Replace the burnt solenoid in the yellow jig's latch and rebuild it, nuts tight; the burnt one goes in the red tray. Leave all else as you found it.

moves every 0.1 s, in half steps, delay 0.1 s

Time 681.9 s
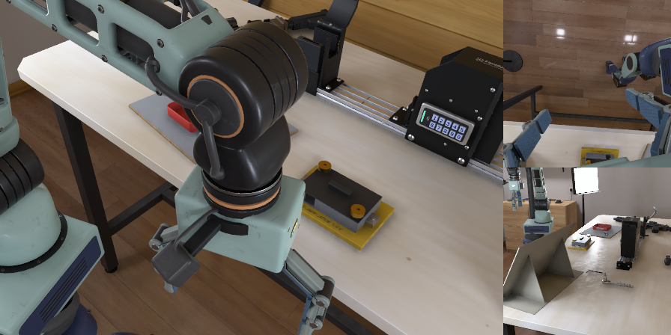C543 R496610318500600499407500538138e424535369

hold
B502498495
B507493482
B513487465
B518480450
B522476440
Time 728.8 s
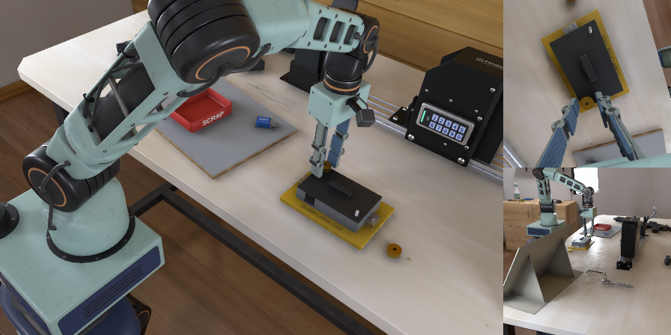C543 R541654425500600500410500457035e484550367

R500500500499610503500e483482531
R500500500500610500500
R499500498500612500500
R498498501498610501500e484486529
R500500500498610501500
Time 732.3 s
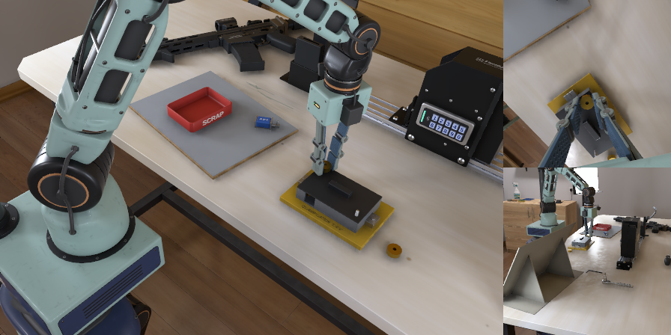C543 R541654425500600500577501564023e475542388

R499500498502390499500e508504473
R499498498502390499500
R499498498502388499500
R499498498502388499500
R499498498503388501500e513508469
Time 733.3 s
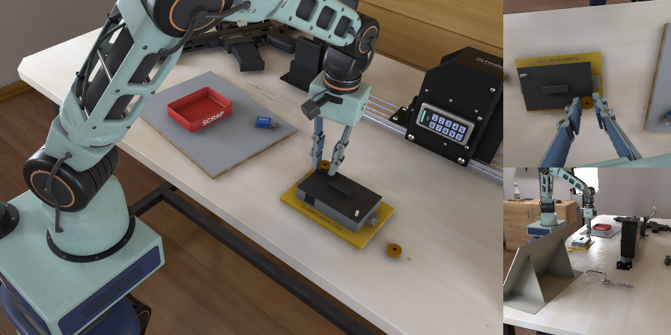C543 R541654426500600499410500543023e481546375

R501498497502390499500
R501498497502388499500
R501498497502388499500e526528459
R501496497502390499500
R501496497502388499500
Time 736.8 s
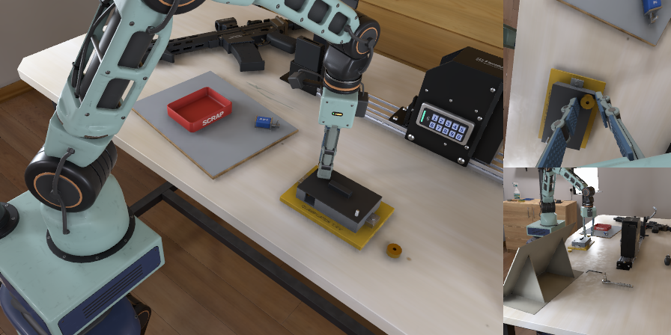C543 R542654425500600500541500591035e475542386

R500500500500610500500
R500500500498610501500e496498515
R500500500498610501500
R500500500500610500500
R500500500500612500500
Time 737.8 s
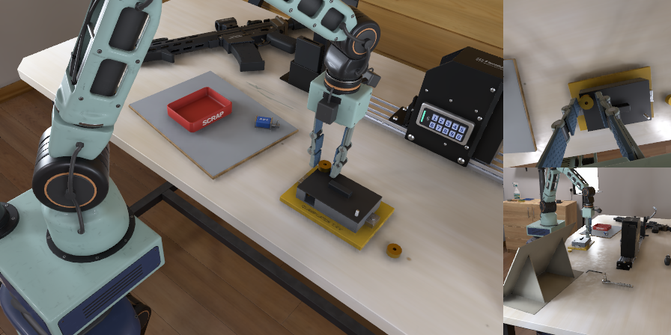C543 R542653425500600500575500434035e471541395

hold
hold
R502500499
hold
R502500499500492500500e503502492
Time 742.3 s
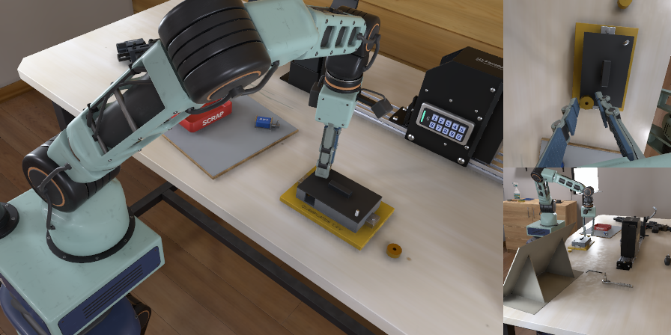C543 R542653425500600500453500412035e489556361

R498500501498610501500e477472534
R501500502498610501500
R502500499498610501500
R499498498500610500500e481480532
R500500500500612500500
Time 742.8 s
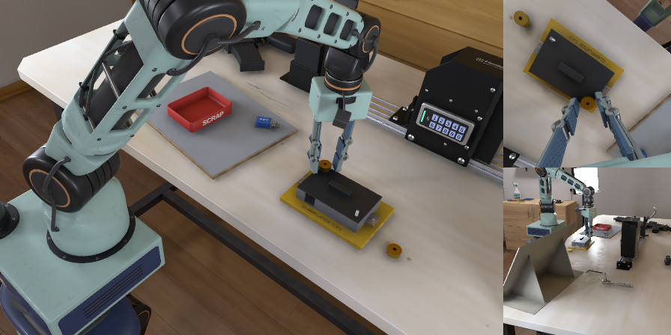C543 R542653425500600500400500508035e481547372

R500500500498610501500
R499500503498610501500
R498500501500610500500e487490525
R499500498500610500500
R502500499500612500500
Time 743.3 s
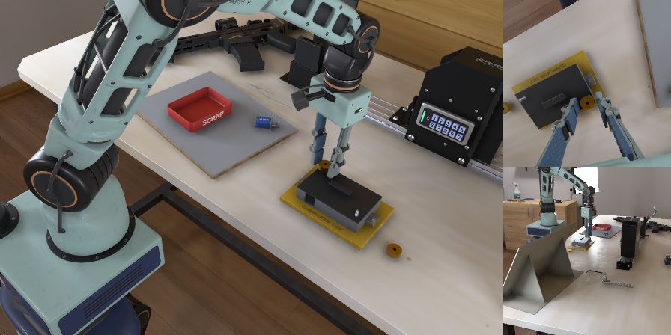C543 R541653425500600500448500586035e478544379

R501500502498610501500
R500500500498610501500e493496518
R500500500500610500500
R499500498500612500500
R500500500500612500500
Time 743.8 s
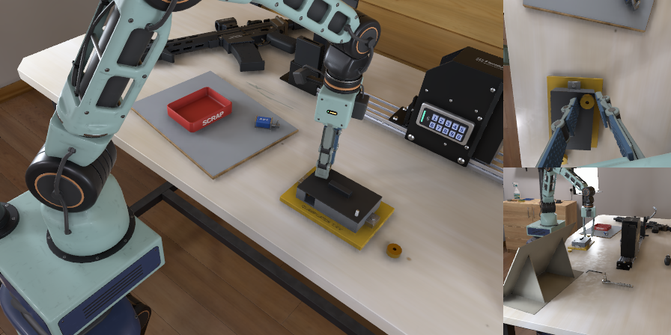C543 R542653425500600500558500581035e474542387

R500500500498612501500
R500500500498610501500
R500500500500610500500e494498511
R500500500500610500500
R500500500498610501500
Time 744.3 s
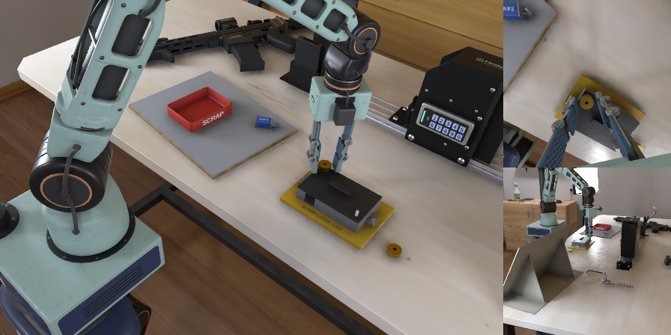C543 R542653425500600500599500489035e472541392

R499500503498604501500
R500500500500564500500
R499500498500524500464
hold
hold
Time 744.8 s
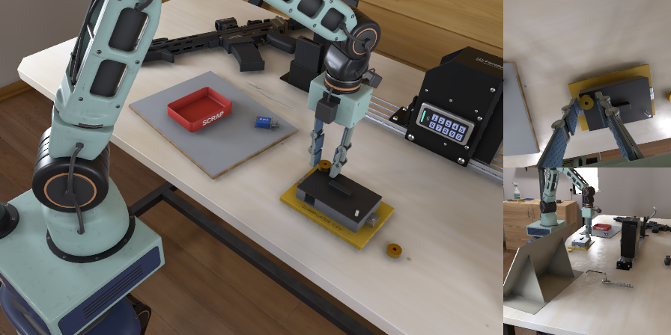C543 R541653425500600500575500434027e471541395

R502500499
hold
hold
R502500499500492500500
R502500499500452500500
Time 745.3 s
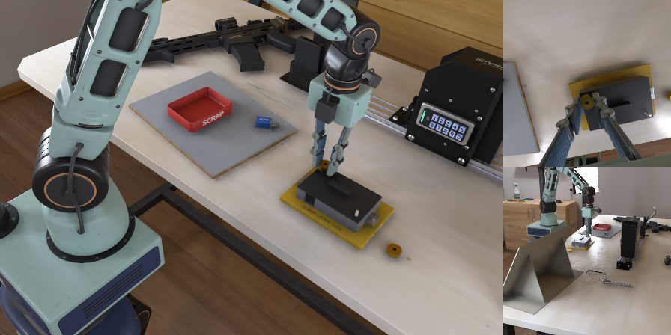C543 R541653425500600500575500434023e471541395

R502500499502410499500e506500482
R502500499502392499500
R502500499502390499500
R502500499502390499500e506502478
R500500500502388499500
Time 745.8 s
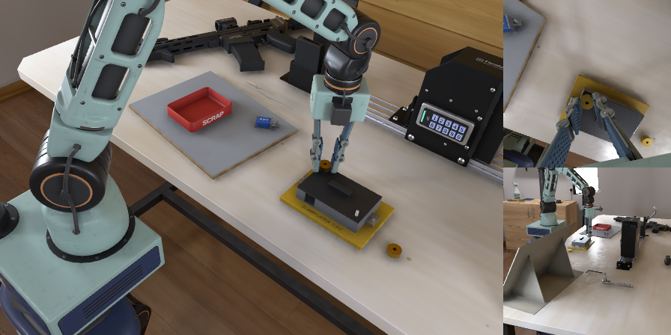C543 R541653425500600500599500515023e473542390

R500500500502388499500
R500500500502388499500
R500500500502388499500e509504475
R500500500502388499500
R499500498502390499500
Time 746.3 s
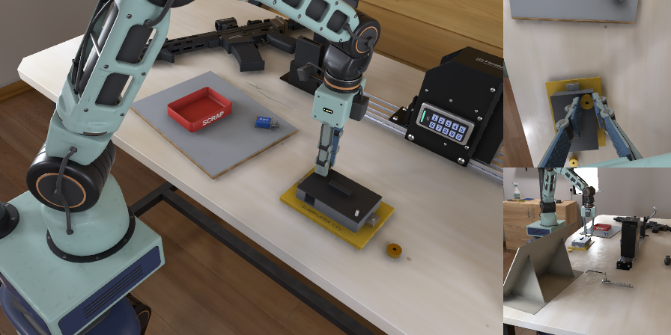C543 R542653425500600499534501594023e476543385

R499498498502390499500
R499498498503388501500e513508469
R499498498503388501500
R499498498503390501500
R499498498503390501500e516514467
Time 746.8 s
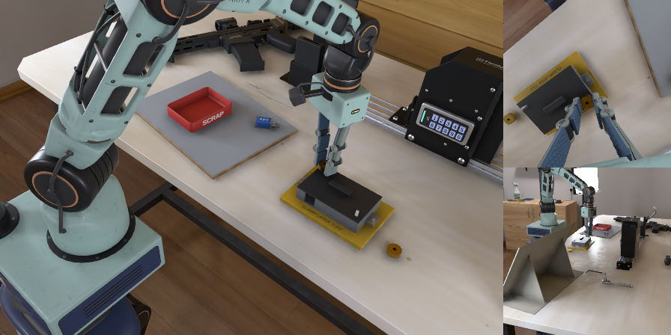C543 R542653426500600499435501576023e479545378

R499498498503390501500
R500498496503388501500
R500498496502390499500e520520461
R501498497502390499500
R501498497500388500500
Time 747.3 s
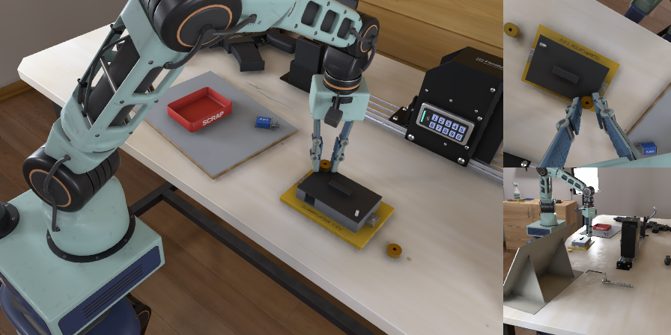C543 R541654426500600500402500481023e484550368

R501498497502388499500
R501498497502390499500e524530459
R501496497502388499500
R501496497502390499500
R501496497502396499500
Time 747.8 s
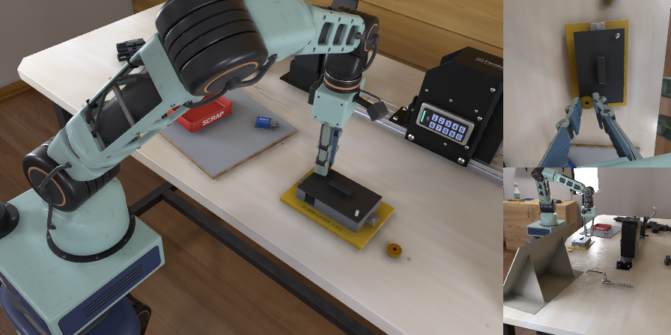C543 R541654426500600500468500405023e491558359

R503496497502436499500
R501496497502478499500
hold
hold
R501496497502502499512
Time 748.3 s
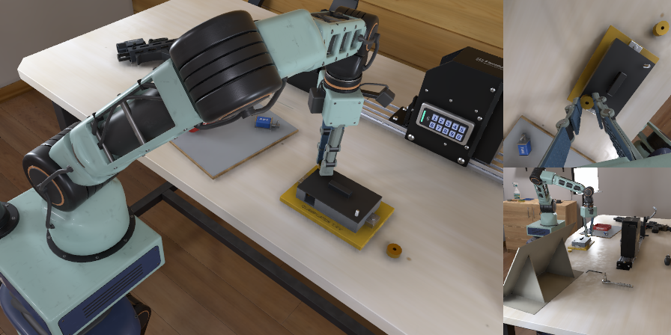C543 R541654426500600500508500400023e492561357

hold
hold
hold
R501502502500524500500e498498505
R500502500498564501500
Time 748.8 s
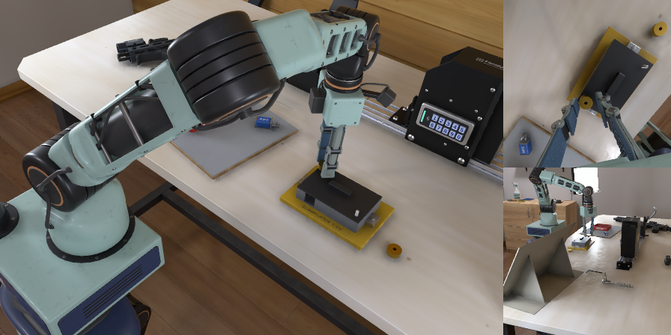C543 R542653425500600500505500400035e492560356

R498500501498594501500
R499500503500602500500e478468531
R500500500500602500500
R500500500500604500500
R498500501498604501500
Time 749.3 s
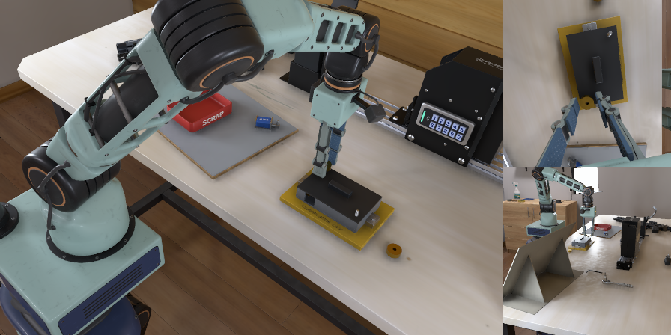C543 R542653425500600500425500434035e485552365

R500500500498602501500e483480531
R502500499500602500500
R500500500500602500500
R499500503500602500500
R500500500500602500500e487488525
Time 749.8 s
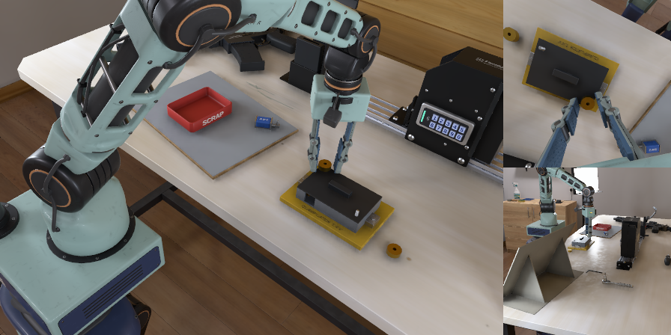C543 R542653425500600500401500516035e481547373

R500500500499604503500
R500500500499604503500
R500500500498604501500
R500500500499604498500
R500500500500604500500e488494518
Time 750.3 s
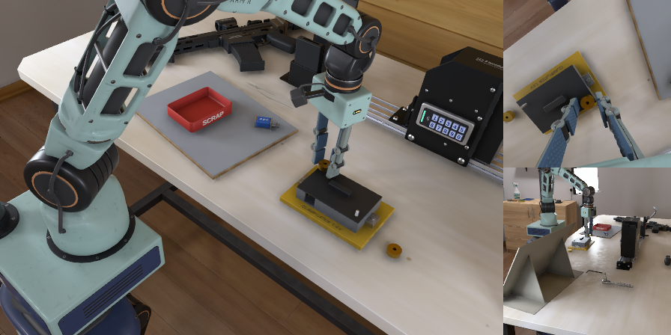C543 R542653425500600500458500591035e478544380

R500500500500602500500
R501500497498602501500
R498500501498602501500
R501500502500602500500
R500500500500604500500e495496513
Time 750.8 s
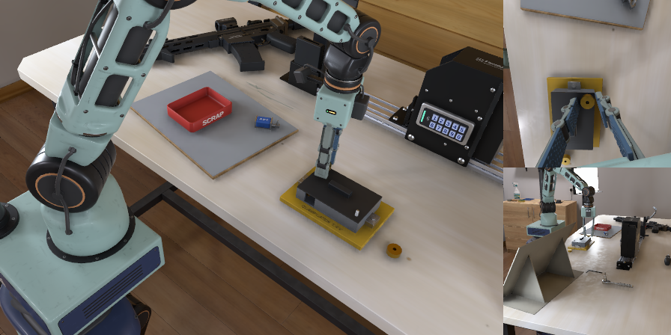C543 R541653425500600500560500580035e474542388

R500500500500604500500
R500500500498602501500
R500500500498580501500
R500500500500540500500
R500500500500510500464
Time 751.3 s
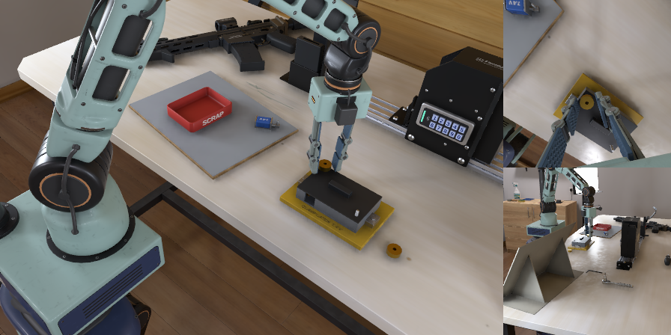C543 R542653425500600500599500511035e473541391

hold
R500500500
hold
hold
hold
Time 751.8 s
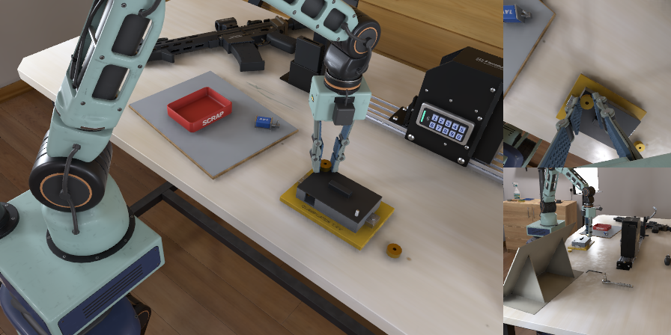C543 R541653425500600500600500507024e473541391

R500498500502476499500
R500498500502434499500
R500498500502406499500e507504480
R500498500502398499500
R500496500502398499500
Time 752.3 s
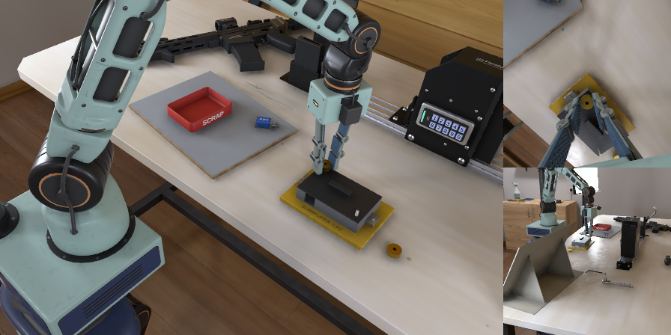C543 R541653425500600500583500556023e474542388

R500496500502398499500
R500496500502396499500e508502477
R499494498502396499500
R499494498502398499500
R499494498502398499500
